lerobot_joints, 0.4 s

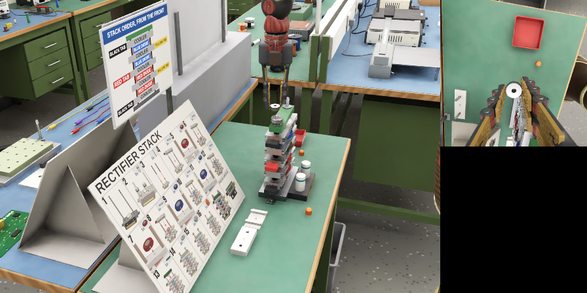R joints 36 36 33 76 0 36 -117, 542 -366 181, -1 1 -100, -99 15 2, 28. Torso joints 425. Camera 666 861 703, 3 -88 -48, -100 -2 -2
{"j1.pos": 35.6, "j2.pos": 36.4, "j3.pos": 32.7, "j4.pos": 76.0, "j5.pos": 0.0, "j6.pos": 35.5, "j7.pos": -117.2, "grip.pos": 21, "t1.pos": 425.2}

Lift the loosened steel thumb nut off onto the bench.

{"j1.pos": 36.6, "j2.pos": 49.2, "j3.pos": 33.8, "j4.pos": 67.5, "j5.pos": -0.3, "j6.pos": 29.0, "j7.pos": -84.4, "grip.pos": 0, "t1.pos": 425.2}
